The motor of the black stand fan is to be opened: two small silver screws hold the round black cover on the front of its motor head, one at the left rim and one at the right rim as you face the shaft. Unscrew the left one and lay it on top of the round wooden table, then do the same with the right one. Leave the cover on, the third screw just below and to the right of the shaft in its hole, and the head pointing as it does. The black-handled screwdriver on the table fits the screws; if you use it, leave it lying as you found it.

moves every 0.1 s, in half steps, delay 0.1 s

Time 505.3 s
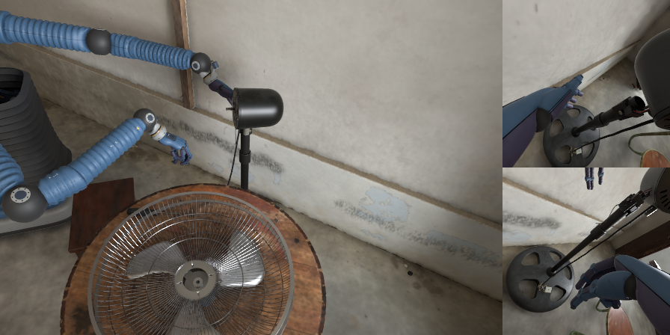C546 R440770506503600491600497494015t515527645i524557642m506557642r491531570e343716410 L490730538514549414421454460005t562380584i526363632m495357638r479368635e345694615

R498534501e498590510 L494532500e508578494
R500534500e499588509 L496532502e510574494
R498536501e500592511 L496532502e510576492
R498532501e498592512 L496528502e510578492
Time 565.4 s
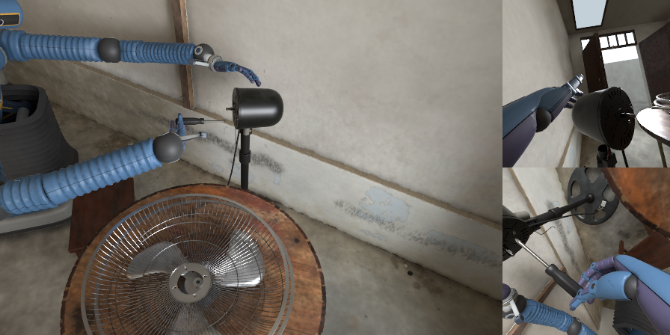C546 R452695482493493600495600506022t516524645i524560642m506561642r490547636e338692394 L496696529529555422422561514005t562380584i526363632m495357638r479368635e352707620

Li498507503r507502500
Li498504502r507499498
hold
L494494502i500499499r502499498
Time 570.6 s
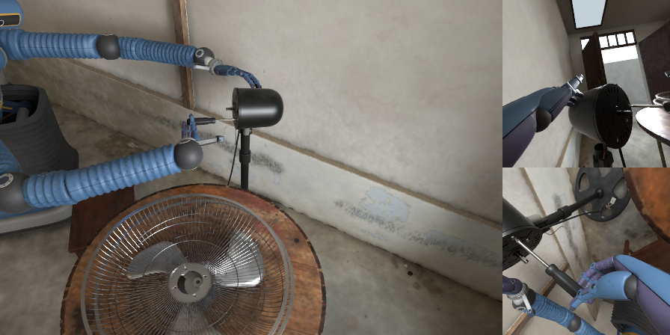C546 R462696483486485598494599514022t516524645i524560642m506561642r490547636e348694403 L497699527529555422422561514004t562380584i525367634m495356637r486369634e352702619

hold
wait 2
L494496500
hold
L496496500
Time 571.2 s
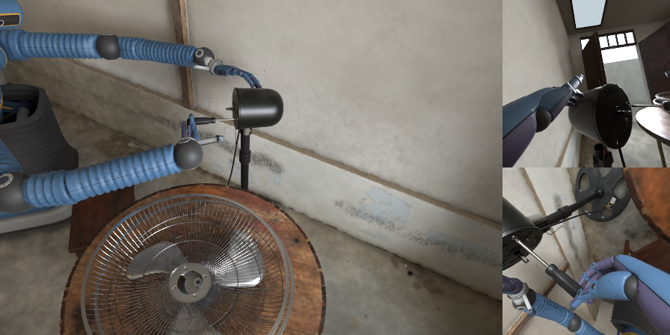C546 R461696483486485598494599514022t516524645i524560642m506561642r490547636e348694403 L497699526529555422422561514004t562380584i525367634m495356637r486369633e352702619

L496496500
hold
L493496499
L495496498
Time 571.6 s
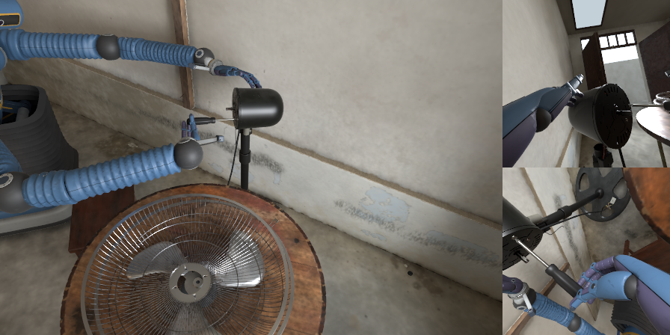C546 R461696483486485598494599514022t516524645i524560642m506561642r490547636e348694403 L497699526529555422422561514004t562380584i525367634m495355637r486369633e352702619

hold
L495496498
L494494502i499500500
Li499500501
hold
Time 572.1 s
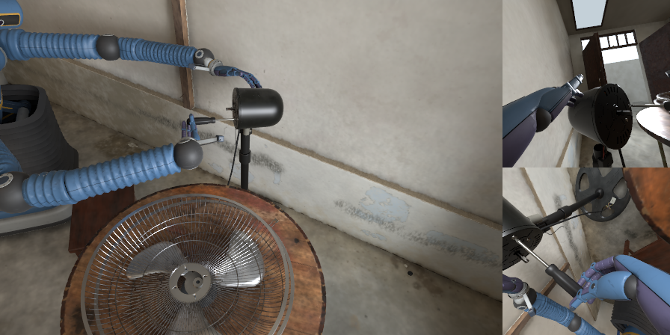C546 R461696483486485598494599514022t516524645i524560642m506561642r490547636e348694404 L497699526530555422422562513004t562380584i525367633m495355637r486369633e352702619

Li500501500
Li501501499
L494496500i502499498
Li502500499
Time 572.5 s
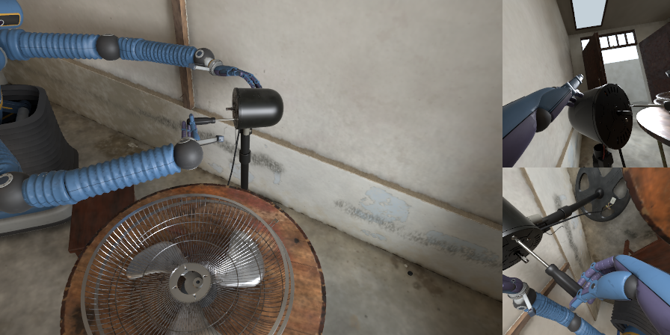C546 R461696483486485598494599514022t516524645i524560642m506561642r490547636e348694403 L497699526530555422422561514004t562380584i524367633m495355637r486369633e352702619

Li500500501
R499496503
hold
hold
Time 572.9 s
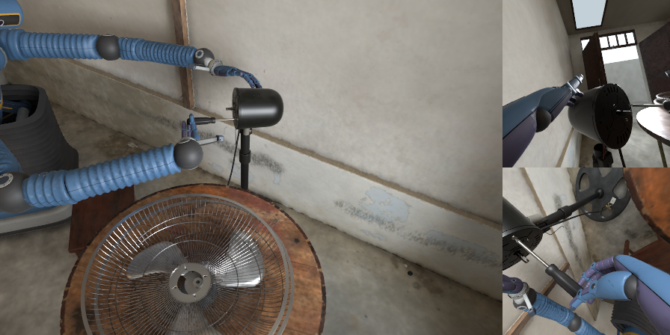C546 R462696483486485598494599514022t516524645i524560642m506561642r490547636e348694404 L497699526530555422422561514004t562380584i525367633m495355637r486369633e352702619

R501494502 Li499501500
hold
Li498502500
R500496500
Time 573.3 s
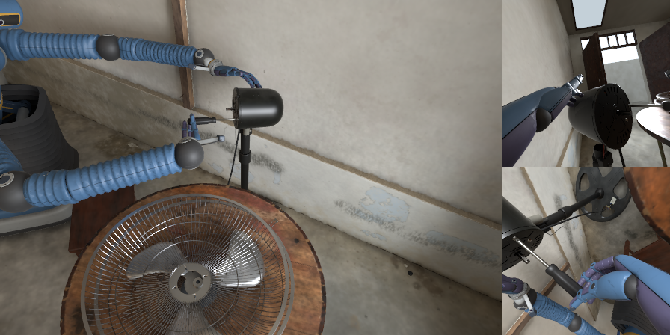C546 R462696483486485598494599514022t515524645i524560642m506561642r490547636e349694404 L497699526530555422422561514004t562380584i525367633m495355637r486369633e352702619

R501496502
R496496502 L494496502500500500500i500501501
R496494502 Li501502502
Li502503503
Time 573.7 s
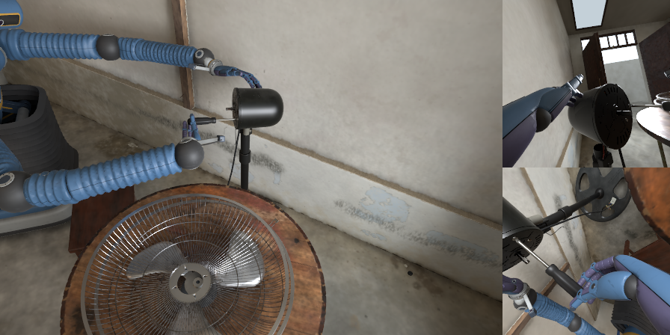C546 R462696483486485598494599514022t515524645i524560642m506561642r490547636e349694404 L497699526530555422422562513004t562380584i523368633m495355637r486369633e352702619

Li502503503
L494494500
Li501501501
Li501500499
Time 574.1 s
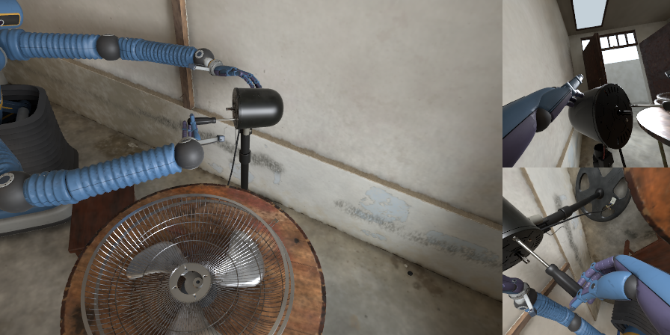C546 R462696483486485598494599514022t515524645i524560642m506561642r490547636e349694404 L497699526530555422422562513004t562380584i525368635m495355637r486369633e352703619

Li500496496
Li499495496
R499494503 Li499497497
Li499501501
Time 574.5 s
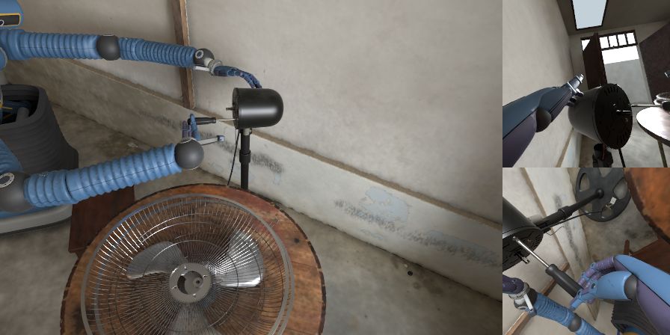C546 R462696483486485598494599514022t516524645i524560642m506561642r490547636e349694404 L497699526530555422422562513005t562380584i525365632m495355637r486369633e352702619

R499494503493500499500 Li500503502
R498494501485500495500
R497490499481498495500 Li500502501
R498488501477498497500
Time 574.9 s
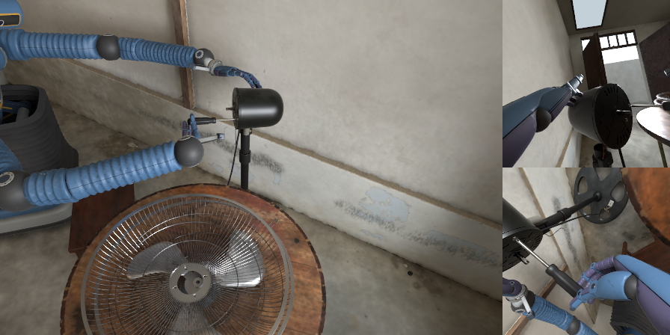C546 R462696483486490598495599509022t515524645i524560642m506561642r490547636e349693404 L497699526530555422422562513005t562380584i525366633m495355637r486369633e352702619

R500488504477500497500
R498490505478500494500
R497492503485500495500
hold
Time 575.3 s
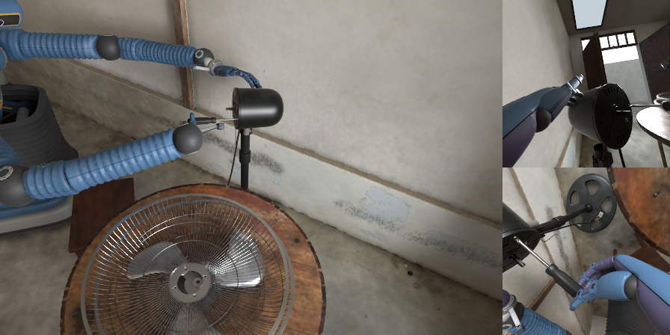C546 R462695483485506599498600493022t516524645i524560642m506561642r490547636e350689406 L497699526530555422422562513004t562380584i525367633m495355637r486369633e352702619

R498496501
hold
hold
R499494503
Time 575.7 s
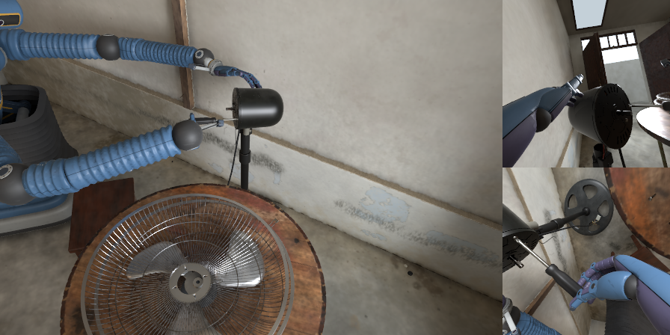C546 R462696483485509598498600491022t516524645i524560642m506561642r490547636e350689406 L497699526530555422422562513004t562380584i525367633m495355637r486369633e352702619

R501494502 L496496500
Le501500471
R503496501
L494496500i500500501
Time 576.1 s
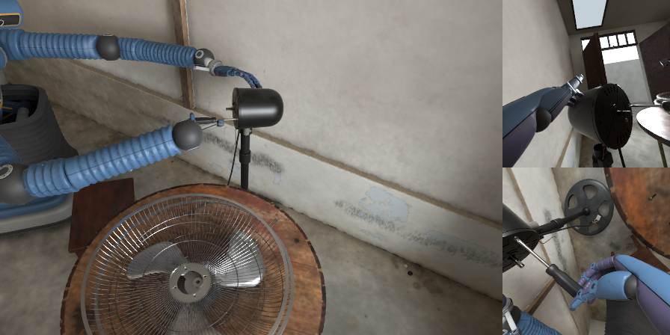C546 R462695483485509598498600491022t515524645i524560642m506561642r490547636e350689406 L497699526530555422422562513004t562380584i525367633m495355637r486369633e352702619

Li500501501
Li500501502
Li500502502
L495496498i500503501
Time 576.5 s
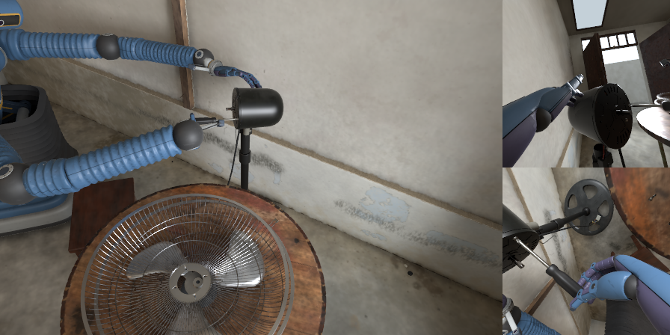C546 R462696483485509598498600491022t515524644i524560642m506561642r490547636e351689407 L497699526530554422422562513004t562380584i525367634m495355637r486369633e352702620

Li500501500
Li500498498
Li500499498
Li500498498
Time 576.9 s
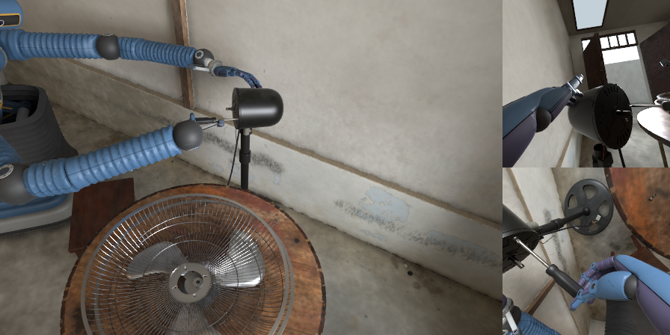C546 R462696483485509598498600491022t515524644i524560642m506561642r490547636e351689407 L497699526530554422422562513005t562380584i525366633m495355637r486369633e352702619

Li500501500
Li500501501
R502494504 L494498496
R503496503 L492500492i500501501
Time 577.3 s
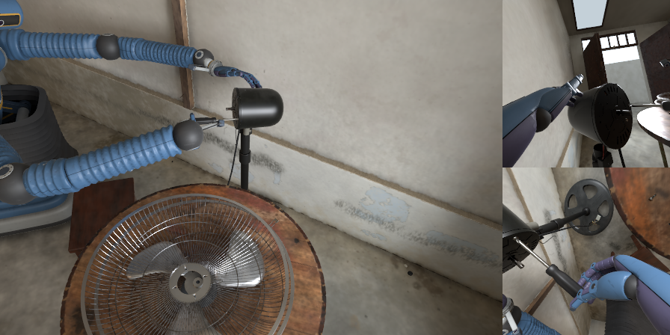C546 R462696483485509598498600491022t515524644i524560642m506561642r490547636e351689407 L497700526530554422422562513005t562380584i525366632m495355637r486369633e352702619

R503496503 L492500490i500502501
R505496502 L492502490i500503503
L491502489i500505504
R505496502499500498500 L491502489i500507505
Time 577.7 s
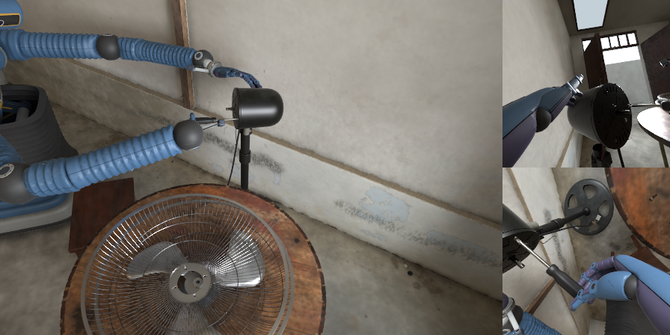C546 R463696483485509598498600491022t514524644i524560642m506561642r490547636e351689407 L497700525531554422423562512006t562380584i524365632m494353636r486368633e352703620

Li501510505
Li502508504
Li502506503
Li502506502
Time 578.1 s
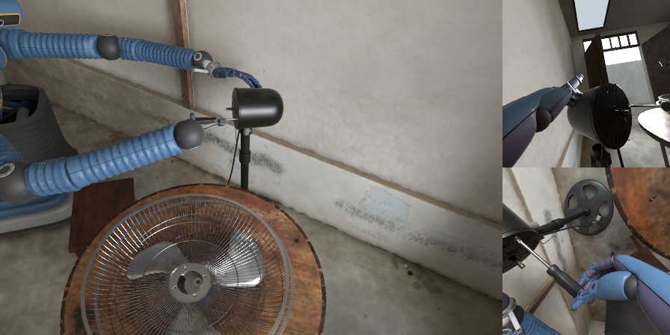C546 R463696483484509598498600490022t513524644i524560642m506561642r490547636e351689407 L497700525532553422423563511006t562380584i524365633m494353636r486368633e352703620

Li502505502r502500500
Lr503500500
Li502509504r504500500
Li501511505r504500500
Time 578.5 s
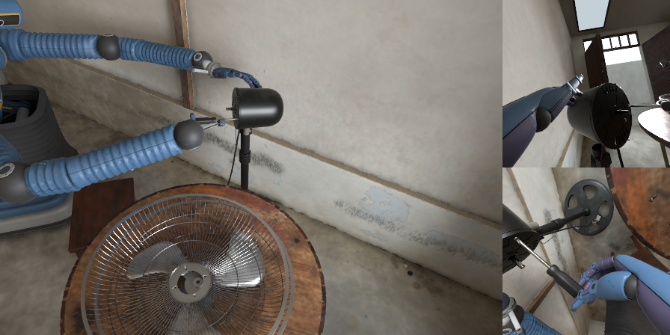C546 R463696483484509598498600490022t513524644i524560642m506561642r490547636e351689407 L497700525532553422423563511007t562380584i525365632m494352635r486368633e352703621

L494500490i501512506r504500500
R504496500 L492502486i500510505
L488504481i500508505r503499499
R507496501 L488506477i499507505
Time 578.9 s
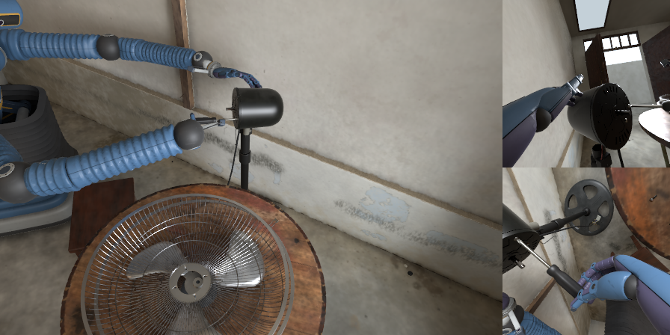C546 R463696483484509598498600490022t513524644i524560642m506561642r490547636e351689407 L497700525533553422423563510006t562380584i525366633m495353635r488368633e352703620

L487508475r502499499
R508496503 L487508473i500510506r502500500
L487510473i501512506r502502501
R510498502 L488510470i502512507r503505503
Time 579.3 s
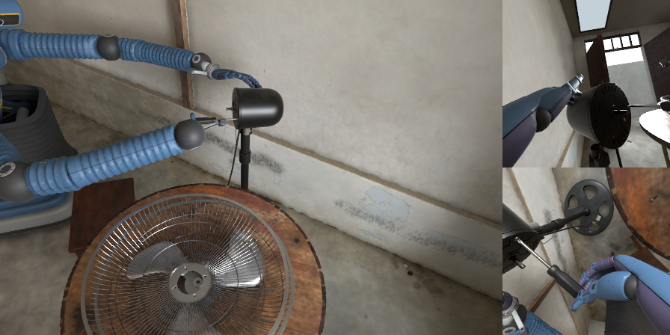C546 R463696484484509598498600490022t512524644i524560642m506561643r490547636e352689408 L496701524534552421423563508009t562380584i523362631m493350634r487366632e352704621

L487510469i504513507r504507504
Li505513507r504510505
Li507513507r505513506
Rr500500499
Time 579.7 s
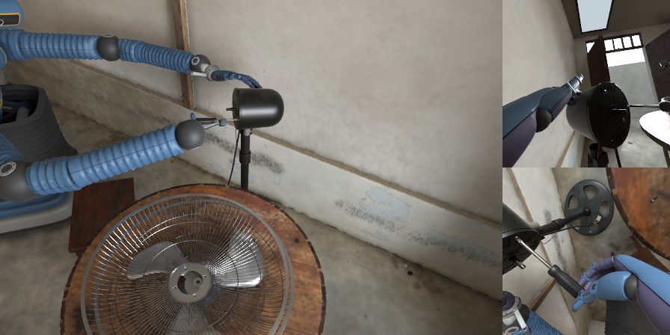C546 R464696484484509598498600490021t511524644i524560642m506561643r490547636e352689408 L496701522535551421423564507010t562380584i525361631m494349633r487365631e352705621

L492510482i504511506r502513505
Rr500499498 Lm498504503r498508503
R502492504r500498498 L494504496i499509505r494505502
Li500510505r492501500
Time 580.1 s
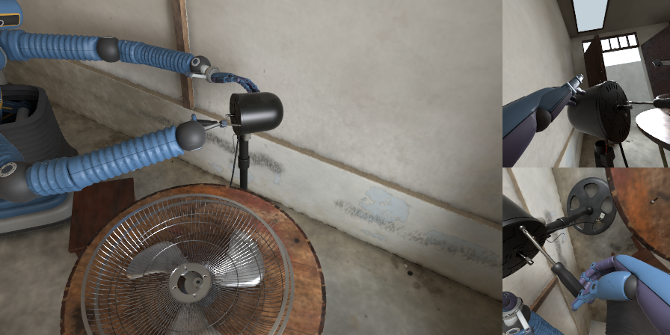C546 R464696483485509598499600491021t512525644i524560642m506562643r490548635e352689408 L495702520533552422424564511006t562380584i532366633m497352636r491372635e352705619

Li500511505m499504502r491497499
Li500512506r493492497
R501496502 Li500512506m500504502r500492496
L493502494i500512506r505497499
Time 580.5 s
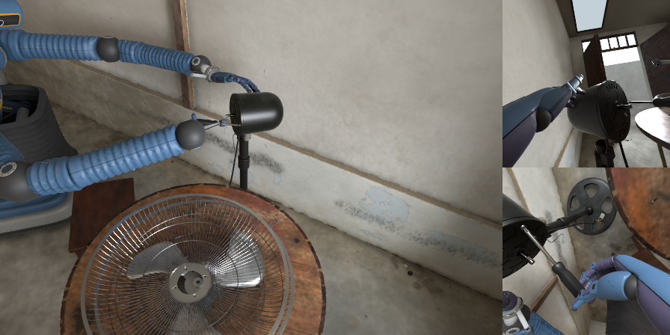C546 R464696483485509598499600490021t512525644i524560642m506562643r489547635e352689408 L495702520532553422424563511006t562380584i533366633m497352635r481369634e352705618

Lm500504503r506502501
Li499513506m500504503r504503501
L493504494m501504503r502502501
R501496502
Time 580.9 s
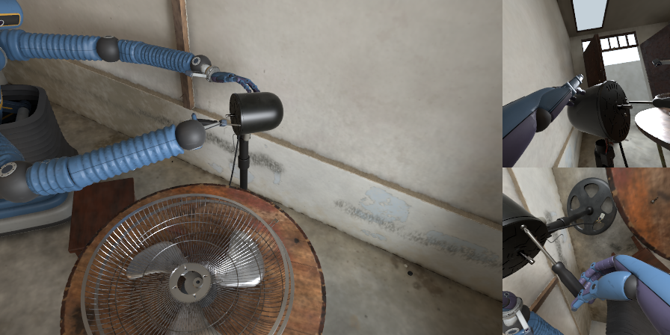C546 R464696484485509598499600490021t512525644i524560642m506562643r489547635e352689408 L495702520532553421423563511006t562380584i534366633m498352636r486367633e352704619

hold
Lm501504503
Li498513506
Lm502504503
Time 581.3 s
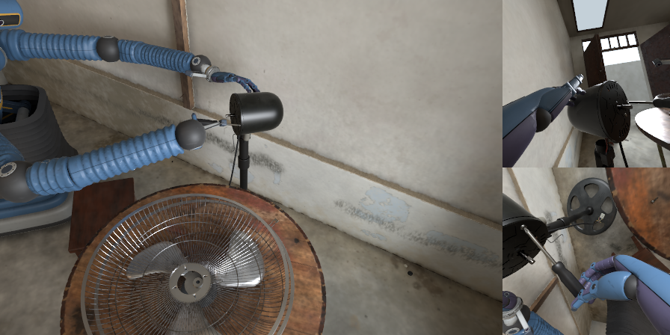C546 R464696483485509598499600490021t512525644i524560642m506562643r489547635e352689408 L495702520532553421423563511006t562380584i534367633m499352636r487368633e352704619

hold
L493504494m502505503
Li497513506
L492502497m502505503
R498496501 Lm503504503
R496496502 L491500499
R493496503r500500501 L490498502i497512506e501494480
R490494502r500500502 L491496504i497512506m503505503
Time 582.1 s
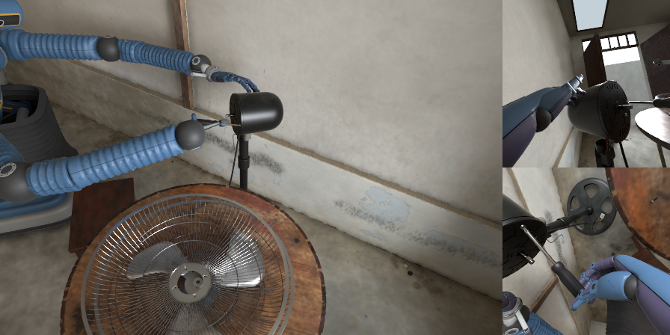C546 R464696483485509598499600490021t513525644i524560642m506562643r489547634e352689408 L495702520532553421423563511005t562380584i533368634m499352636r487368633e352704619

R486494502r501499502 L491492504i496512506
R484496502r501499502 L491494504i498511505m501503501
R484496502t504529497r500499500 L492494506
R488494503r500500499 Li508510504m493501500
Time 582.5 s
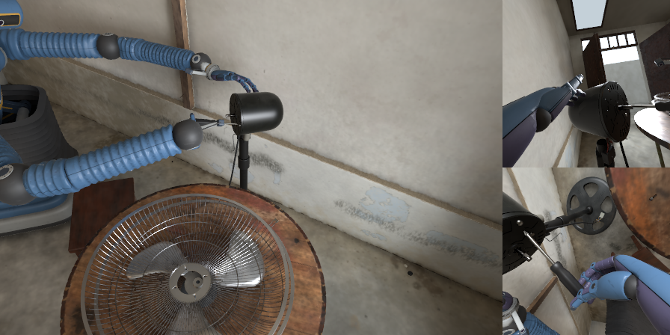C546 R462696484485509598499600490021t515525644i524561643m506561643r490546637e350689406 L495701521531554422423562512002t562380584i530371636m502356639r487368633e352702621

hold
hold
Li504507502
hold
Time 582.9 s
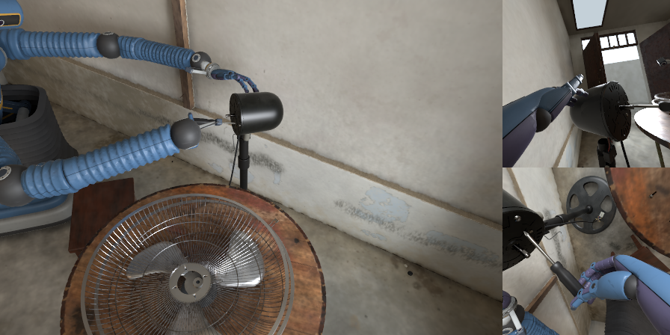C546 R461696484485509598499600490021t514525644i524561643m506561643r490546636e350689405 L495701522530554422422562512000t562380584i537375638m496357638r486368633e352702622

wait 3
R497498499
hold
hold
R498496501
